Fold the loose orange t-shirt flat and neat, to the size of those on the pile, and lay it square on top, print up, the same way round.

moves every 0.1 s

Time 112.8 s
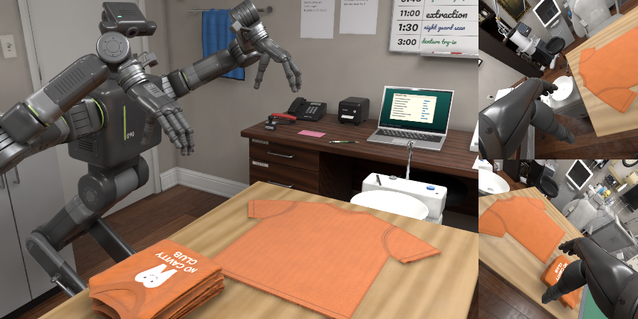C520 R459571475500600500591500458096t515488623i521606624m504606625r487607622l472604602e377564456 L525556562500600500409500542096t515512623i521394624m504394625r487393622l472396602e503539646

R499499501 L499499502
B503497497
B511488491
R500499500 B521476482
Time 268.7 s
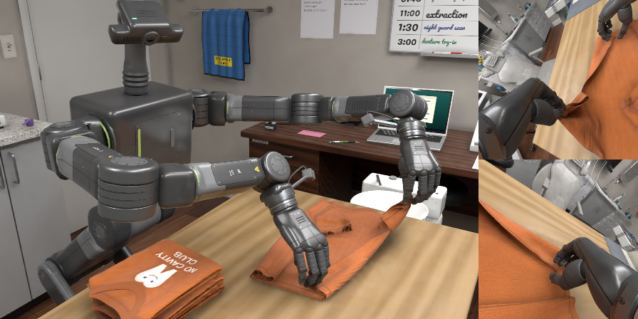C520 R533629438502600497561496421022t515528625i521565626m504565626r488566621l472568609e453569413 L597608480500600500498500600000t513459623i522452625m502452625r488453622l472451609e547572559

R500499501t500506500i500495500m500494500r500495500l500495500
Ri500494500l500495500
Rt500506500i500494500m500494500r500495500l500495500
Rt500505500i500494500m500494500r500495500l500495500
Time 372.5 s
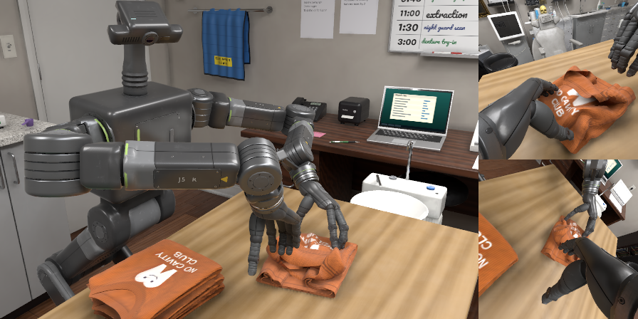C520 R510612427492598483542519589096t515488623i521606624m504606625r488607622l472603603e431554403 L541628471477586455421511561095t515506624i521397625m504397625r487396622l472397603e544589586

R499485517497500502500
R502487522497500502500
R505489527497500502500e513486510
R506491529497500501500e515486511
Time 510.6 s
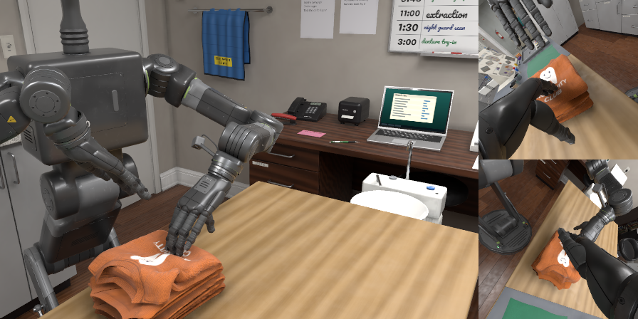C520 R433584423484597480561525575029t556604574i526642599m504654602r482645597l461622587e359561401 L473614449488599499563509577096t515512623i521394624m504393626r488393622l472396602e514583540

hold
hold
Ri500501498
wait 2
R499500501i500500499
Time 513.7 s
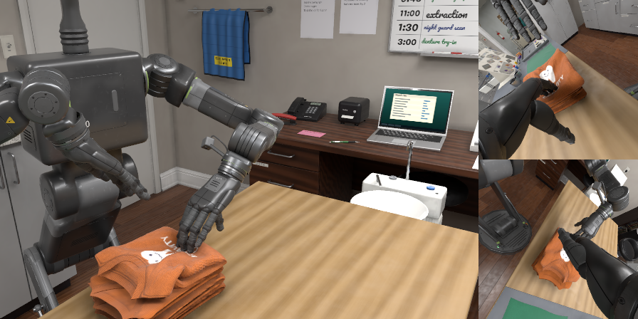C520 R432584423484597481561525575028t556604574i526640601m504654602r482645597l460621588e358561401 L478616455487599498563510577096t515512623i521394624m504391625r488393622l472396602e515583548

L504502507r500501499
L503501506m500508502
Lm500509501
L501502503i501501500
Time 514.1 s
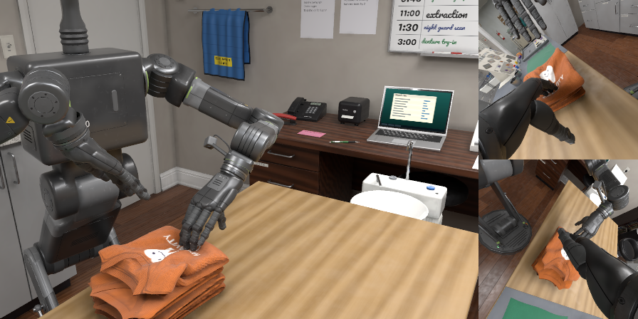C520 R432584423484597481561525575028t556604574i526640601m504654602r482645597l460621587e358561401 L479616457487599498563510577096t515512623i521395624m504392625r488394621l472396602e515583550

Li500501500m500509501r500500501
Li500500501
Lm499509502
hold
hold
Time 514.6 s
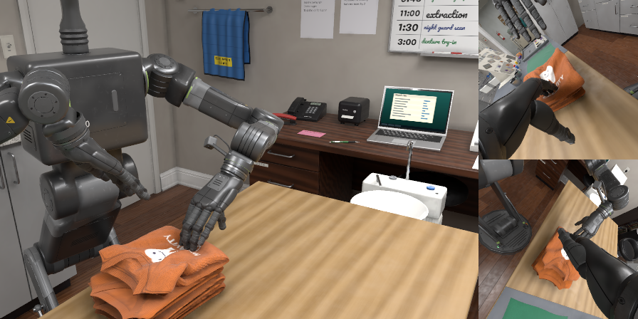C520 R432584423484597481561525575028t556604574i526641601m504654602r482645597l460621587e358561401 L479616457487599498563510577096t515512623i521395624m504393625r488394622l472396602e515583550

Lm500510502
Rl500501499
Rt510493505i499498502m500497503
Rt522468521i497487512m500487512r501494506l501500500 Li500500499
Rt514438539i496477518m500470520r503484514l504494506
Rt480414545i496475516m500467517r504476518l507490511 Li500501500
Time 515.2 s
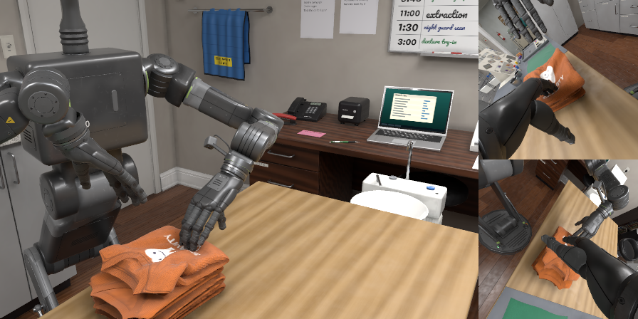C520 R432584423484597481561525575050t576563602i523624615m504633618r484634607l463619590e358561401 L479616457487599498563510577096t515512623i521395623m504393625r488394622l472396602e515583550

Rt442413531i497481511m500467511r504471517l508489511 Lm499510501
Rt449443513i499487506l508487510 Li500501501
Rt465469499r502486506l505492506 Li500499500
Rm500497501r501494502
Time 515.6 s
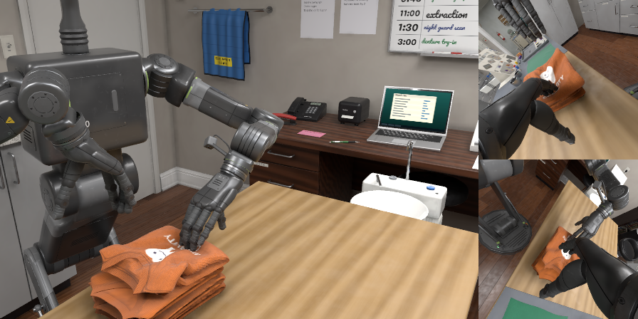C520 R432584423484597481561525575096t520491624i521607624m504607625r487609621l471604602e358561401 L479616457487599498563510577096t515512623i521395624m504394625r488394622l472396602e515583550

Rt493495498
Rm500499500 Li500499500
hold
hold
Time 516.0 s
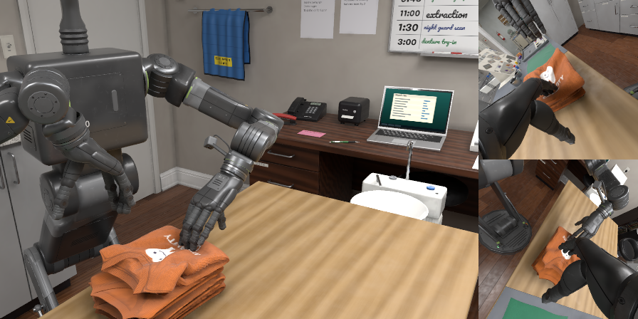C520 R432584423484597481561525575096t515488623i521606624m504606625r488607621l472604603e358561401 L479616457487599498563510577096t515512623i521394624m504394625r488394622l472396602e515583550

hold
hold
Lm500508502
hold
hold
L501502502
hold
hold
hold
Lm500508501
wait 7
Lm500507501
hold
hold
hold
hold
hold
hold
Li500501500
hold
hold
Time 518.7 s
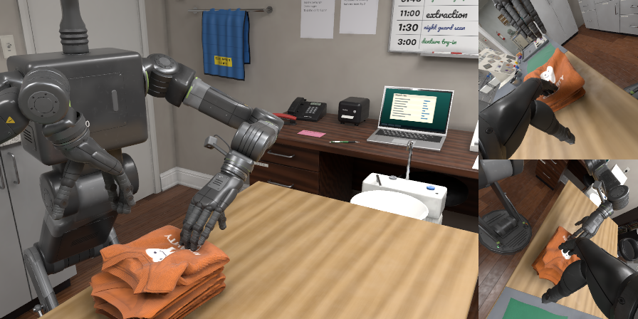C520 R432584423484597481561525575096t515488623i521606624m504606625r488607621l472604602e358561401 L479616457487599498563510577096t515512623i521395624m504394625r488394622l472396602e515583550

hold
Lm500506501
hold
hold
hold
hold
hold
Lm499506501
hold
hold
hold
hold
Lm500505501
hold
hold
hold
hold
hold
hold
hold
hold
hold
hold
hold
hold
hold
Lm499504501
hold
hold
hold
hold
Lm500504502
hold
hold
hold
Lm499504501
hold
Lm499504500
hold
hold
hold
hold
Lm500504501
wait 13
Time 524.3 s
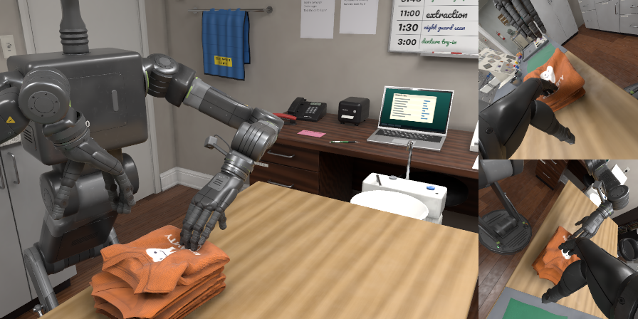C520 R432584423484597481561525575096t515488623i521606624m504606625r488607621l472604602e358561401 L479616457487599498563510577096t515512623i521394624m504394625r488394622l472396602e515583550

R502499503499500501500t500510501i500492501m500496500r500496500l500497502 L500499502
R503499505t500515501i500486501m500490500r500490500l500493504 L500495502m499504501
R505499506498500501500t500517501i500485501m500488500r500488500l500490505 L500492501
R505500507498500501500t500514500i500487500m500488500r500488500l500490504 L500490501500500500500
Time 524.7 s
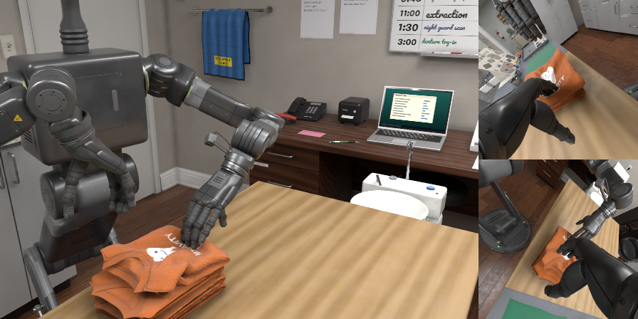C520 R434584424482596479561528574075t515504624i521591625m504596625r488596621l472596607e360561401 L480614457487599499563509577096t515512623i521395624m503396626r488394622l472396602e515583550

R506500508498500501500t500514500i500487500m500488500r500488500l500490503 L500488500499500500500
R506500509498500501500t500506500i500488500m500488500r500488500l500490502 L500488501m501498500
R508500509498500501500t500506500i500495500m500488500r500488500l500493501 L500489501499500500500m501497499
R508501509498500501500t500504500i500495500m500495500r500495500l500494500 L500491501499500500500
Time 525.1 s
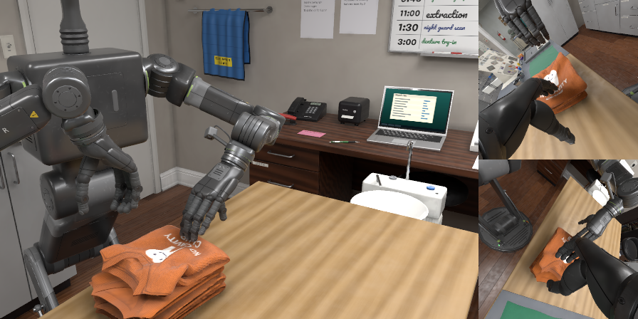C520 R437584427481595476560530574052t515513624i521579625m504581625r488581621l472584609e365560401 L480610457487599497563510577096t515512623i521395624m504395626r488394622l472396602e516581550

R505501506499500501500m500495500r500495500l500496500 L501494501
Rt500501500i500498500m500499500l500496500 Lm500499500
R499499501t501512498i499493499m500495499
Rt500501500i500499500m500499500
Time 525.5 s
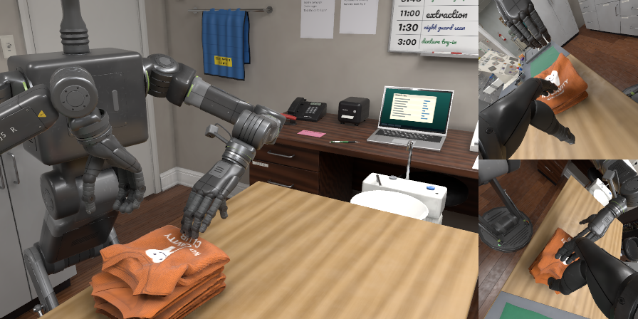C520 R438585428480595476560531574040t515521623i521574625m504577625r488578621l472579609e367560402 L480609457487599497563510577096t515512623i521395624m504394625r488394622l472396602e516581550

Rt501510499i500494500m500496500
Rt499495501i500503500m500500501 L499499500
Ri500503500
R500499502 L499498500499500500500t500498501i500507502m500503500r500502500l500502501
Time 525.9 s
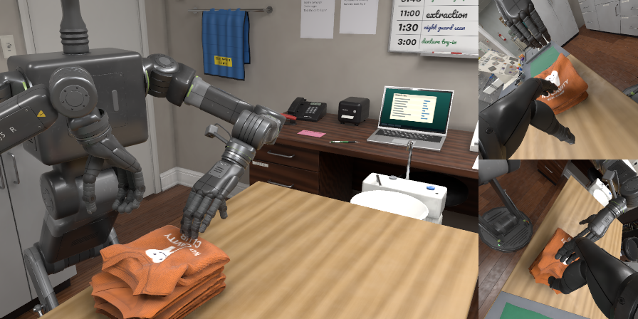C520 R438585428480595476560531574042t515519624i521576625m504577626r488578621l472579609e367560402 L480609457487599497563510577096t515512623i521395624m504394625r488394622l472396602e516581549

R503500505 L499495500497500501500t500492501i500513501m500509500r500508500l500506503
R507501509499500501500t500499500 L500492500495500502500t500488501i500515501m500512500r500511500l500508504
R510502512497500502500 L503491500494500503500t500486501i500511500m500512500r500511500
R512502515496500503500 L506493500493500504500i500511500m500512500r500511500l501505502
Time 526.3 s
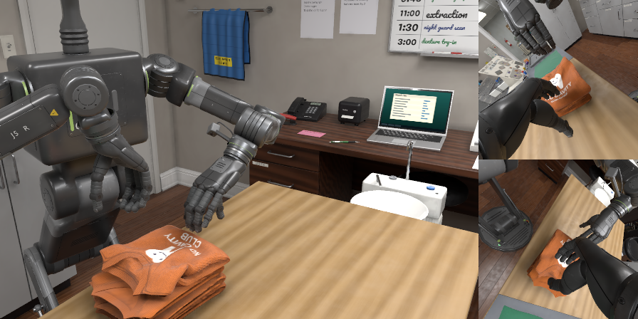C520 R440585431479594474560533573044t515517624i521577625m504577626r488578621l472579609e371560402 L480607456485598491563516576079t515501625i521410625m504405625r488404622l472403606e516581551

R513502516496500503500 L508494500493500505500i500512500m500512500r500511500l501507503
R514503517496500503500 L509494499493500504500t500498498i500510500m500512500r500511500l501512503
R515504518496500503500 L510495498494500504500t499493499i500505500m500510500r500511500
R515504519495500503500 L511495498494499505500t500490500i500502500m500505500r500505500
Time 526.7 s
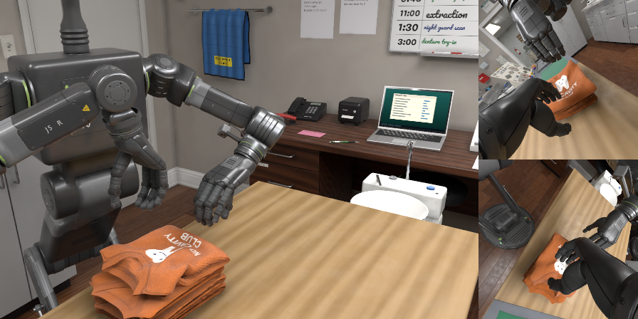C520 R446587437475592469558540571044t515517624i521577625m504577626r488578621l472579609e381560404 L484605455479596482561527574058t515494624i521422626m504420625r488418622l473415610e516583555

R515505519495500504500 L511495497493499505500t500494500m499500500r500505500l499504500
R516505520496500504500 L511496498493500505500t500492499i500506499m500503499l499504500
R516506520496500503500e527490509 L511497498493500504500t500499500i500501500m500502500l500500499
R516506519496500503500e526483509 L510498498493500504500t500498500i500501500m500501500l500502500
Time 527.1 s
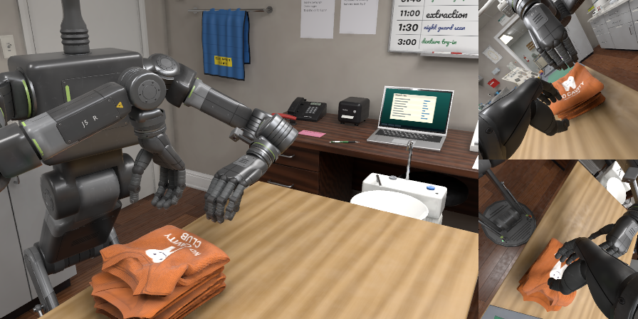C520 R453590446469587462555549568044t515517624i521577625m504577626r488578621l472579609e393558407 L489603454472592472558540571046t515485624i521425625m504423625r488423622l472419609e514585557

R515506518495500503500e525486510 L508498498493500504500t501486498i500505499m500504499l500501500
R514506518496500503500e526494513 L506499498493500505500t500498500i500499500m500500501
R513507517496500503500e525497514 L504499499493499505500m500500501
R512507516496500503500e522492513 L503500499493499504500m500498501
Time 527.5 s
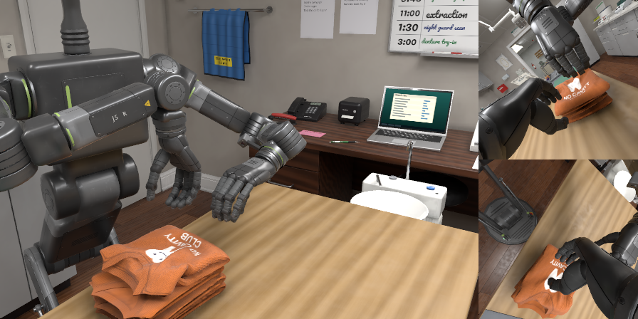C520 R459593452464583457553556564044t515517624i521577625m504577626r488578621l472579609e403554412 L492603453466586463555550567043t515482624i521425625m504423626r488423622l472420609e513589559

R512508515495500503500e520486512 L503500499494499504500i500498500
R511508514495500503500e521489514 L503501499494500504500
R510509512496500503500e521495515 L503502499494500504500
R510509512496500503500e519500515 L502502499494500504500
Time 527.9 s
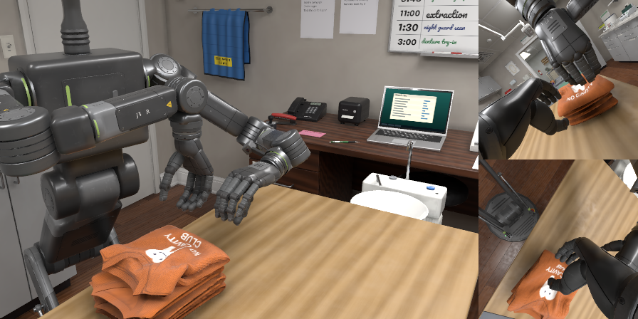C520 R464596458460578452550562561044t515517624i521577625m504577626r488578621l472579609e411550418 L494603452461581455551559562045t515483624i521423625m504423626r488423622l472420609e510592560

R509509512496500503500 L502502499495499504500
R509509512496499503500 L502502499495499504500
R508509511496500503500 L501503499495500503500
R507509510496500503500 L500503499495500503500
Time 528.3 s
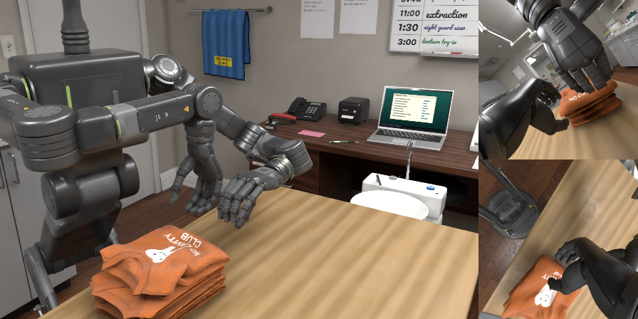C520 R468600462457573448546568557044t515517624i521577625m504577626r488578621l472579609e418551424 L495604452457575450548566558045t515483624i521423625m504423626r488423622l472420609e508596560

R507509509496500503500 L500503499495500503500
R507509509496500503500 L500503499495500503500
R506509508496500502500 L500503499495500503500
R505509507497500502500 L499503499496499503500
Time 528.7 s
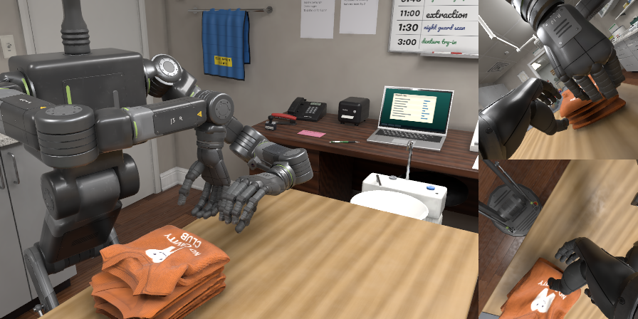C520 R471603465454569444544572553044t515517624i521577625m504577626r488578621l472579609e424552430 L495606451454570445545571554045t515483624i521423625m504423626r488423622l472420609e505600560

R504508506497500502500 L499503499496499503500
R504507506497500502500 L499503499497500502500
R504507506498500502500 L498503499497500502500
R503506505498500501500 L499502499497500502500
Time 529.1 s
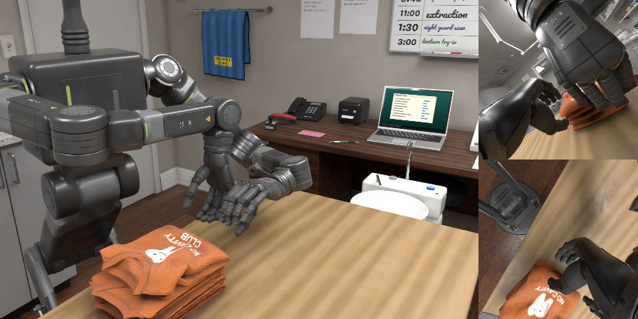C520 R474607468451565442541576550044t515517624i521577625m504577626r488578621l472579609e428553435 L495607450452565441541576550045t515483624i521423625m504423626r488423622l472420609e503602559

hold
R499500501
L498499500
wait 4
R498499499 L498498499e502497501
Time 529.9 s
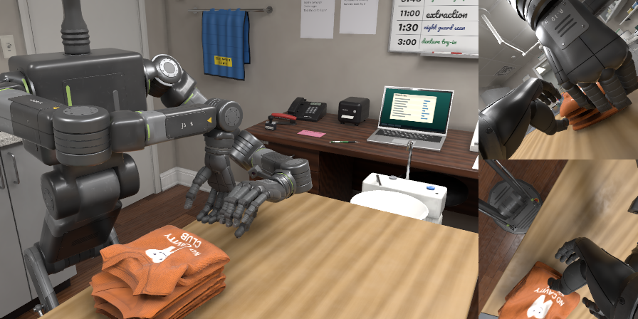C520 R474608468452564441541576550044t515517624i521577625m504577626r488578621l472579609e428553436 L495608450451564441541577549045t515483624i521423625m504423626r488423622l472420609e502603559

hold
hold
L498499500
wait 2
R497499498 L497499498
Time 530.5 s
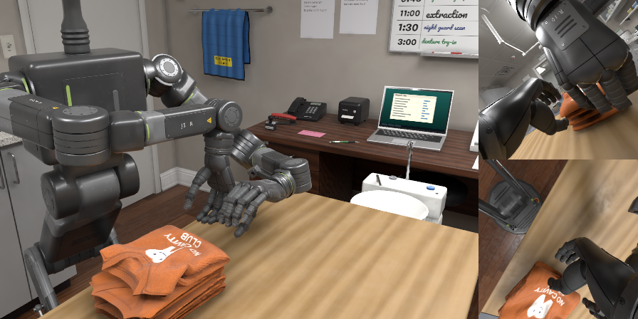C520 R474608468452564441541576550044t515517624i521577625m504577626r488578621l472579609e428553436 L495608450451564441541577549045t515483624i521423625m504423626r488423622l472420609e502602559

R495499496501499500500 L495499496
R493499494 L493499494501500499500
R493499493501500499500 L493499493
R493500493 L493500493501500499500
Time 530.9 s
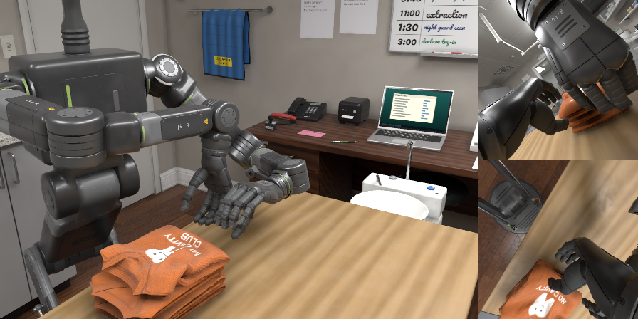C520 R472608466452565441541576551044t515517624i521577625m504577626r488578621l472579609e426554433 L493608448452565441541576550045t515483624i521423625m504423626r488423622l472420609e502602558

R493500493501500499500 L493500493501500499500
R492501493 L493500493501500499500
R492501492502500499500 L493501493501500499500
R492502492 L492502493502500499500
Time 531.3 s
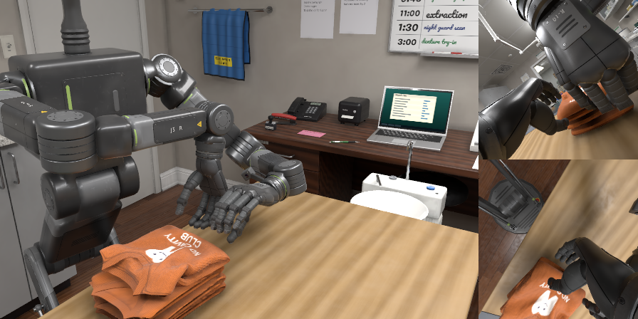C520 R469609463453567442542575552044t515517624i521577625m504577626r488578621l472579609e423554429 L491609445453566442542575551045t515483624i521423625m504423626r488423622l472420609e502603555

R493502492501500499500 L492502493502500498500
R493502493501500499500 L492502493
R493503493502500499500 L493503493501499499500
R492504493 L493504493502499499500
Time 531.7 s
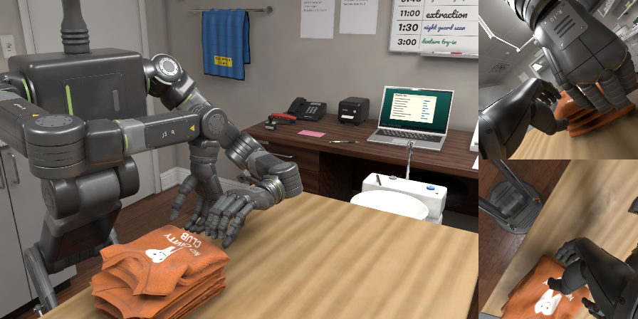C520 R467610460454569444543573553044t515517624i521577625m504577626r488578621l472579609e420555426 L488610442454568444543573553045t515483624i521423625m504423626r488423622l472420609e502603553

R492505493501500499500 L493505493
R493507493501500499500 L493507493501500499500
R494509494501500499500 L494509494501500499500
R495511496501500499500 L495510496
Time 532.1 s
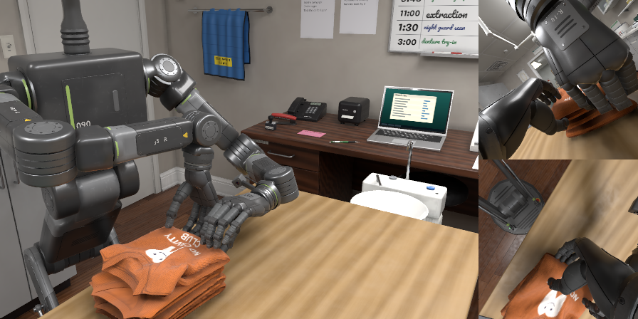C520 R465613457455570445544572555044t515517624i521577625m504577626r488578621l472579609e417557423 L486613439455570445544571554045t515483624i521423625m504423626r488423622l472420609e501604551

R496511497 L497511498
R498512499 L498512499
R499511500 L498511500
R499508501 L499508501
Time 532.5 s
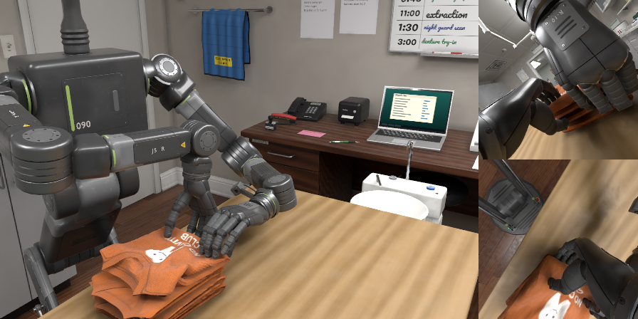C520 R464618456455570445544571555044t515517624i521577625m504577626r488578621l472579609e415560423 L485618439455570445544571555045t515483624i521423625m504423626r488423622l472420609e499605550

R499505501 L499505501e502499501
Re501498500 L500502501e503498501
R500501501 L500501502
L501500502m500502499
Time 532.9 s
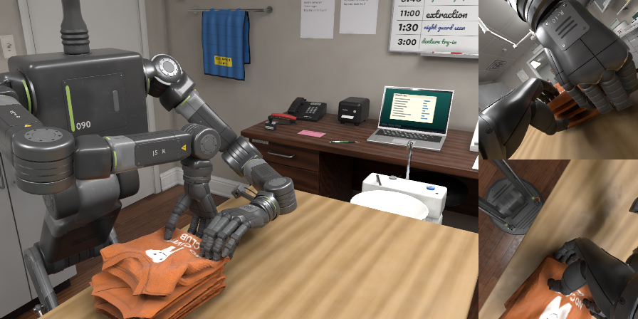C520 R464620457455570445544571555046t515515624i521577625m504577626r488578621l472579609e416560423 L486620439455570445544571554046t515483624i521422625m504422626r488423622l472420609e499605551

R500500502 L501500503
R500499502t500503500 L501500503i500502500
R501499502 L501500503i500503500
R501499502t501504500 L502500504m500503499r500500499
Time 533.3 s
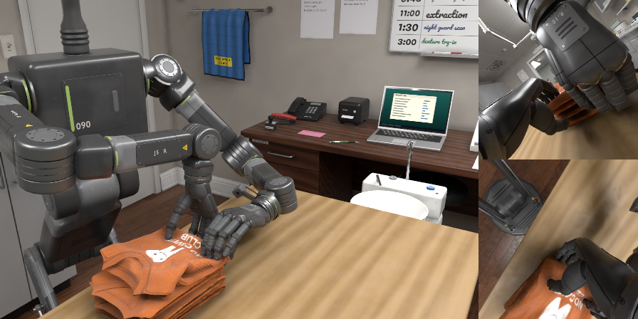C520 R465620457455570445544571555047t515514624i521577625m504577626r488578621l472579609e417560424 L486620440455570445544571554047t515483624i521421625m504422625r488423622l472420609e499605551

R501499503 L503500504
R501499503t501505500 L503500504i500503500
R501499503 L502500504i500504500m500503500
R501500503t500505500 L502501505
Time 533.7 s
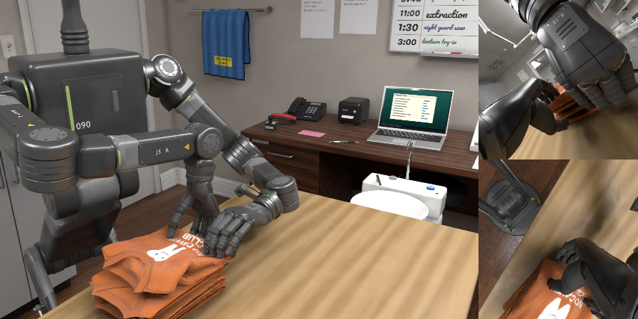C520 R466620458455570445544571555046t515516625i521577625m504577626r488578621l472579609e417560424 L488620441455570445544571554046t515483624i521422626m504422625r488422621l472420609e500605552

R501500503 L502501504
R501500503 L502500504
R501499502t500505500 L502500504m501504500
Rt500506499 Li500504500
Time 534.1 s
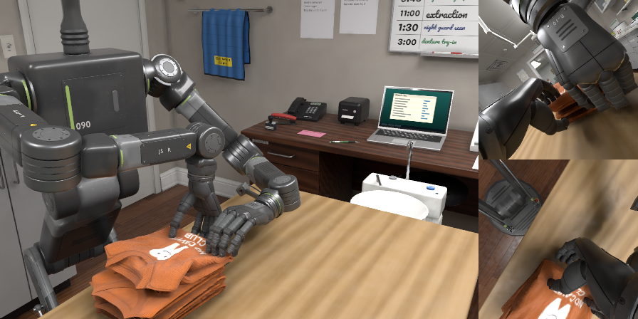C520 R467620459455570445544571555046t515515625i521577625m504577626r488578621l472579609e418560425 L489620443455570445544571554046t515483624i521423626m504423625r488423621l472420609e500605553

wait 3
R499500501 Li500504499m500503499
hold
R499498501 L499499501
R499497500499500500500 L499498500m499503499
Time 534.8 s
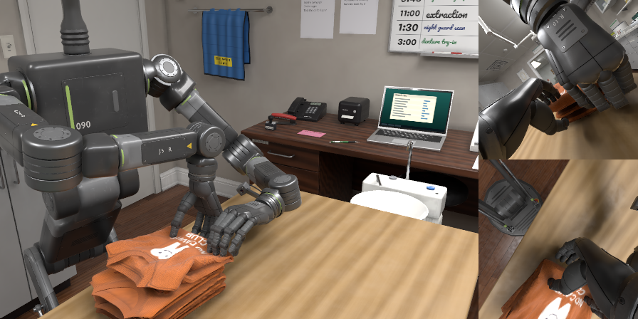C520 R467620460455570445544571555045t515517624i521577625m504577626r488578621l472579609e418560426 L489619443455570445544571554044t515483624i521424625m505423625r488423621l472420609e500605554

R499495500 L499497500499501500500r500500501
R499495500499500501500 L499496500i500502500
R498495500499501501500t500503500 L499495500499500501500i500501500
R498495500498501501500t500501500 L499494500499500501500m500501500
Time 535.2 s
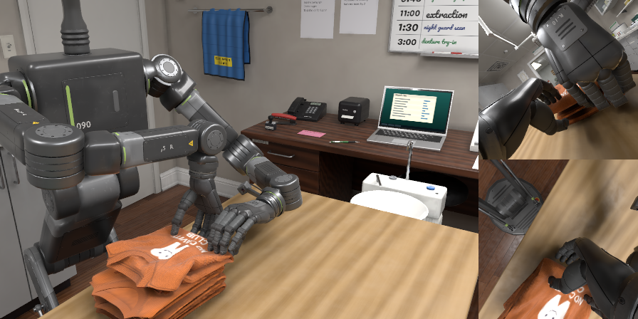C520 R467618459453569444543573553041t515521624i521577625m504577626r488578621l472579609e419559426 L489618443454569444544572553043t515483624i521426625m504426625r488423622l472420609e500605553

R499494500498500501500 L499494499498500502500i500499500m500499500
R499495500497500502500t500497500 L498495499498500502500i500498500m500498501
R498496499497500502500t500496500 L497496498497500502500
R497497498496500503500 L496496497496500503500i500498500m500498500
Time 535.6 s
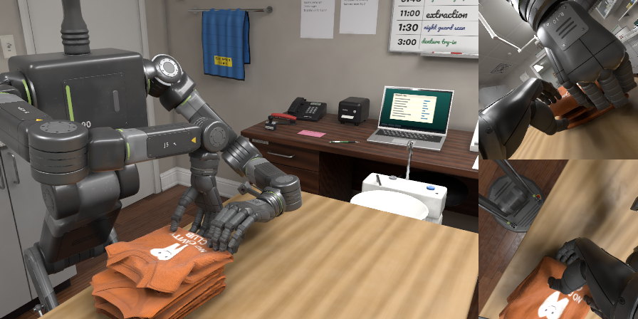C520 R467616459452566442542575551043t515519624i521577625m504577626r488578621l472579609e421558427 L489617443452566442542575551044t515483624i521424625m504424625r488423622l472420609e499606553

R497497497495500504500 L495496496495500504500
R496497497495500504500 L495497495495500504500
R495497497496500503500 L494498494496500503500
R495498495 L493498494
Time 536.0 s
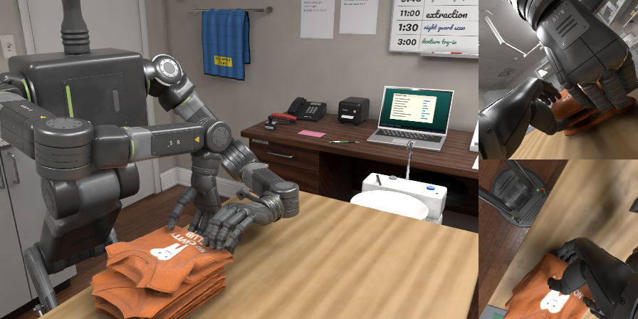C520 R465615458449559438537581546045t515517624i521577625m504577626r488578621l472579609e422557429 L487615440449559438538581546045t515483624i521423625m504423625r488423622l472420609e496608551

R495499494499500501500 L493499494499500501500
R495499494499500501500 L494499494
R496497497 L496497496499500500500
R497496499 L497495498
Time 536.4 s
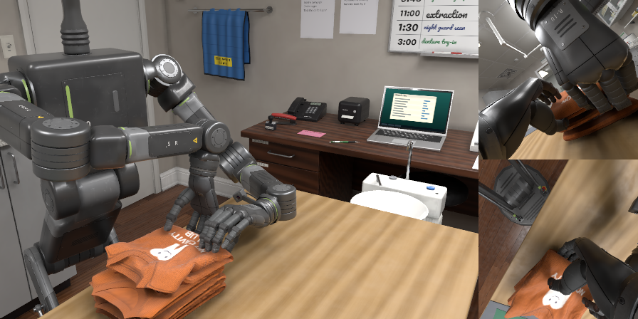C520 R464615456448558437537582545045t515517624i521577625m504577626r488578621l472579609e421557428 L485615438448558438537581545045t515483624i521423625m504423625r488423622l472420609e495609549

R498494500500500499500 L498494500500500499500
R498493500501500499500 L498493500501500499500
R498493500501500499500 L498493500
R498493499501500499500 L498493499501500499500
